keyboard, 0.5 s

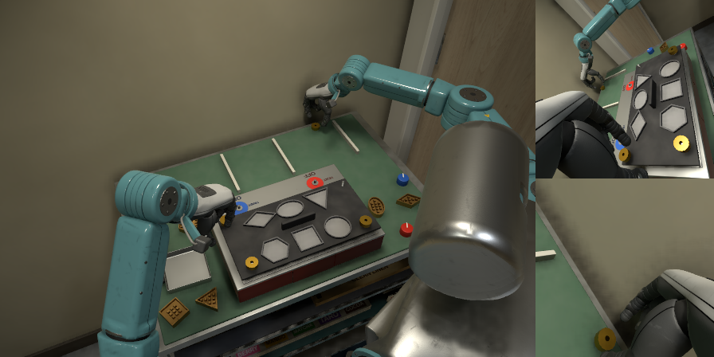R 118 812 995, 0 100 -1, -67 1 74, 27, tips 15 18 124, 15 76 126, 6 44 74. L -109 638 465, 0 100 1, -54 1 -84, 19, tips 15 -23 124, 15 -71 126, 6 -43 74. Base. Camera 1683, -2 73 68, 100 3 0

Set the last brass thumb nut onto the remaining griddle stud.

R> a1 f7 w1 x6 thumb 0 5 0 index 0 -6 0
